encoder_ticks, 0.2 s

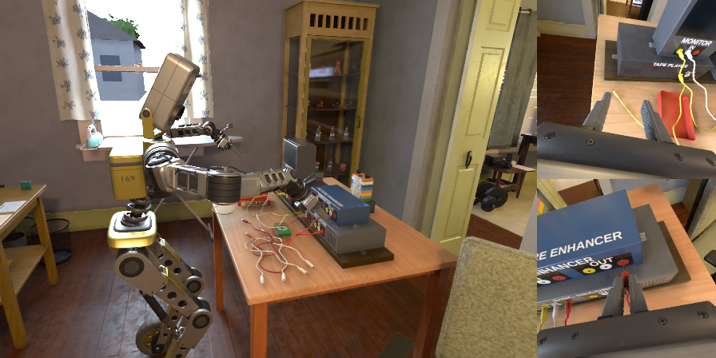R joints 103 65 -111 104 -125 49 58, 577 -340 935, 72 -5 -70, -7 -100 0, 10. L joints 107 97 -99 123 -99 49 15, 454 366 999, 74 -20 -64, -26 -96 0, 47. Torso joints 349. Base. Camera 27 -1261 1409, 33 89 -31, 94 -34 2
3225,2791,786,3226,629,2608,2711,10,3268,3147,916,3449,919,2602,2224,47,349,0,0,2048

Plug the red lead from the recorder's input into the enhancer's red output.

3226,2777,787,3204,652,2611,2692,0,3268,3147,916,3449,919,2602,2224,47,349,0,0,2048
